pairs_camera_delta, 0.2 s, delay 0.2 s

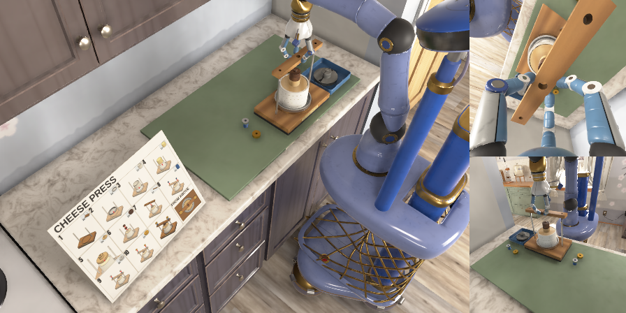R 213 -352 1515, 2 63 77, -74 -51 44, 34, tips 0 -31 147, 17 14 144, -17 14 144. Base. Camera 1231, -1 -62 -78

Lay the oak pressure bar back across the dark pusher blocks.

position x=+0 y=+7 z=+8 grip=-15 thumb thumb_x=+0 thumb_y=+14 thumb_z=-4 index index_x=-6 index_y=-8 index_z=-3 middle middle_x=+5 middle_y=-8 middle_z=-2 | base forward=+0 left=+0 turn_left=+0.0
